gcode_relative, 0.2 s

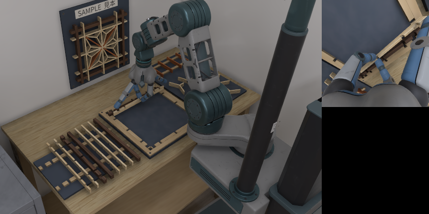R 520 127 859, 2 2 -100, 99 13 3, 1, tips 0 -9 158, 129 0 133, 0 11 158, -129 0 133. Base. Camera -408 785 1759, 59 -49 -64, -60 -80 5

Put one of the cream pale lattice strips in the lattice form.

G91 G1 X0.7 Y0.2 Z-10.9 A-0.1 B-0.1 C-0.9 S0.0
